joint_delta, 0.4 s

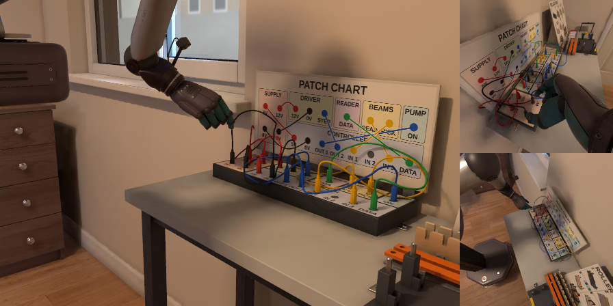R joints 8 69 42 107 64 -80 23, 568 84 143, 64 7 -77, 10 -100 -1, 24, tips 15 19 124, 15 74 125, 6 43 74, -10 41 66, -21 39 59. Torso joints 777. Base. Camera -98 -701 332, 64 73 -25, 75 -66 1

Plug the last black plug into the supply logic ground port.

R506409561669565428590501t500500500i500500500m500500500r500500500l500500500 B500500500
